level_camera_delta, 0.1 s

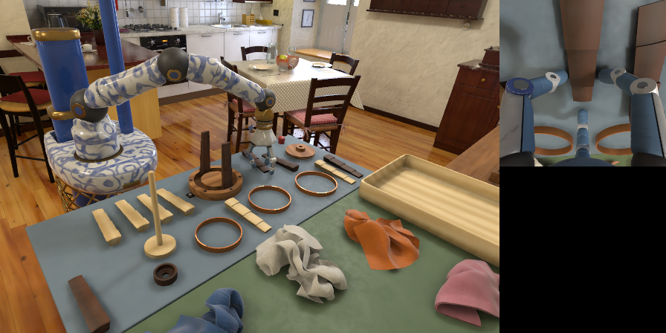R 73 581 1058, 3 100 -5, 100 -3 0, 65, tips 0 -32 147, 28 16 146, -50 29 147. Base. Camera 598, 2 49 87, 100 -4 0

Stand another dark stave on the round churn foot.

R500500500500500500490t500507500i493496500m500500500 B500500500
